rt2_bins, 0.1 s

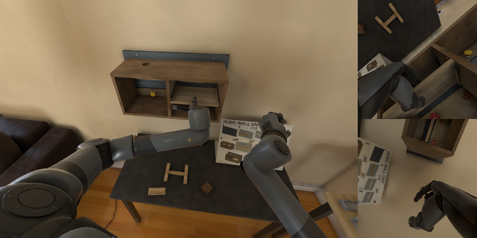R 641 -163 496, 64 -70 -32, 76 62 17, 24, tips 17 18 123, 26 74 125, 6 44 75, -13 40 66. L 700 198 463, 96 27 10, -8 -8 99, 36, tips 17 -20 124, 26 -73 124, 6 -73 124, -13 -40 65. Base. Head 23 42. Camera 127 33 884, 69 30 -66, 40 -92 0

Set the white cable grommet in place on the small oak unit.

0 128 128 128 128 128 128 191 128 128 128 128 128 128 128 128 128 128 128 128 120 125 129 128 128 128 159 128 128 128 128 128 128 128 128 128 128 128 128 128 128 128 128 128
